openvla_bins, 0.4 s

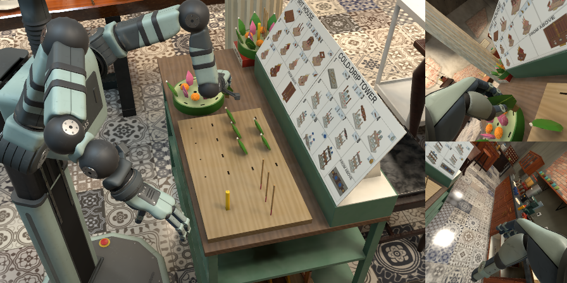R -101 165 961, 2 73 68, 97 15 -18, 81, tips 13 -10 103, 18 89 104, 3 90 105, -11 90 102. L 47 -190 1716, 12 42 90, -22 90 -39, 8, tips 13 -30 104, 20 -51 105, 6 -50 105, -8 -34 53. Base. Camera 1214, -2 -73 -68

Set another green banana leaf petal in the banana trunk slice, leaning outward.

128 128 128 128 128 128 255 128 128 128 128 128 128 128 128 128 128 128 128 81 115 167 126 85 87 0 128 128 128 128 128 128 128 128 128 128 128 128 128 128 128
